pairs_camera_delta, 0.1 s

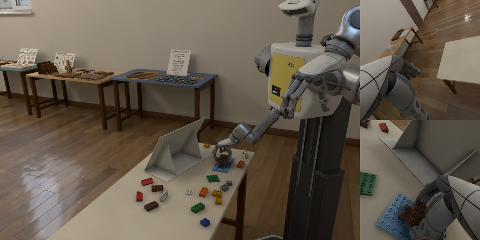R 257 239 1840, 2 94 35, -91 -13 38, 58, tips 12 13 134, 26 87 135, 7 87 135, -11 47 60. L 322 -29 786, 2 94 35, 95 -12 29, 104, tips 9 10 133, 25 -112 135, 6 -113 135, -11 -113 131. Base. Camera 917, -2 -94 -34

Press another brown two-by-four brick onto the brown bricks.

R: position x=+1 y=+6 z=+2 grip=-15 thumb thumb_x=+3 thumb_y=+28 thumb_z=-4 index index_x=-1 index_y=-12 index_z=-1 middle middle_x=-1 middle_y=-14 middle_z=-3 ring ring_x=+0 ring_y=+0 ring_z=+0 | L: position x=+0 y=+0 z=+0 | base forward=+0 left=+0 turn_left=+0.0
